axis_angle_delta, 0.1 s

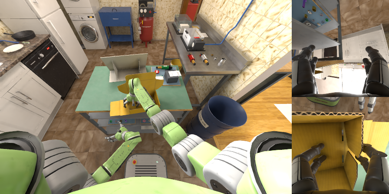R 536 128 837, -4 22 -97, -17 96 22, 81, tips 19 -48 146, 18 49 147, -18 49 146, -18 -48 146. L 335 255 763, 36 73 -59, -87 49 7, 126, tips 18 73 146, 18 -73 146, -18 -73 147, -18 73 146. Base. Head 0 54. Camera 101 0 1559, 58 0 -81, 0 -100 0

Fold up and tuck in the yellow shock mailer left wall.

right position: -0.2 -0.2 -1.3; rotation: 0.79 0.57 0.22 1.4; gripper: 7.8; thumb: 0.0 0.2 0.1; index: 0.0 -0.3 0.0; middle: 0.0 -0.4 0.0; ring: 0.0 0.3 0.1
left position: 0.6 0.1 0.0; rotation: -0.09 -0.62 -0.78 0.3; index: 0.0 0.0 0.0; middle: 0.0 0.0 0.0; ring: 0.0 0.0 0.0
base: 0.0 0.0 0.0
